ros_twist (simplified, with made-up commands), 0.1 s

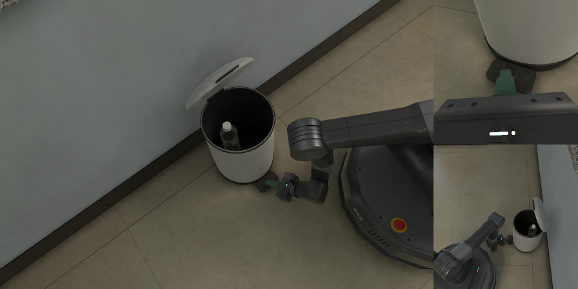R 272 478 34, 62 55 -56, 66 -75 0, 0. Camera -82 664 1332, 43 -4 -90, -38 -91 -14

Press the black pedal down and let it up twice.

twist: {linear: {x: 0.000, y: 0.000, z: 0.000}, angular: {x: 0.00, y: 0.00, z: 0.00}}
gripper: {position: 0.000}
